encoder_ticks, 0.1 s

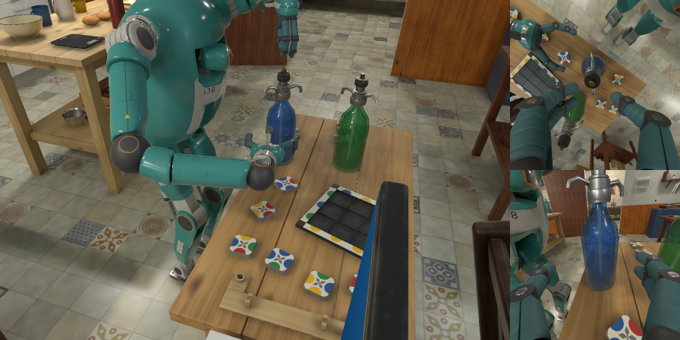R joints 46 56 -39 86 145 -76 -6, 412 -122 144, -30 94 -15, 95 31 0, 117, tips 0 -67 145, 12 66 146, -12 66 146. L joints 123 41 -66 98 -66 101 -143, 387 -6 370, 0 0 -100, -63 77 0, 46, tips 0 32 145, 12 -31 146, -12 -31 146. Torso joints 452. Base. Camera 798 -975 708, -37 72 -59, 89 46 1
2575,2682,1604,3026,3694,1179,1983,117,0,-67,145,12,66,146,-12,66,146,3450,2515,1298,3159,1294,3198,422,46,0,32,145,12,-31,146,-12,-31,146,452,0,0,2048

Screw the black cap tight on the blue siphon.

done
